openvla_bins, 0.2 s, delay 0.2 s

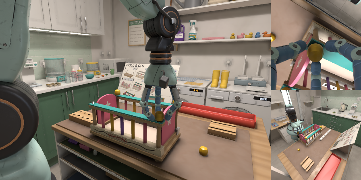R 71 71 468, 1 97 24, -84 -12 53, 36, tips 0 -26 147, 22 13 147, -23 13 147. Base. Camera 354, -1 -97 -24

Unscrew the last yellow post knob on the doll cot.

128 128 128 129 210 148 65 128 128 128 128 128 128 128 128 128 128 128 128
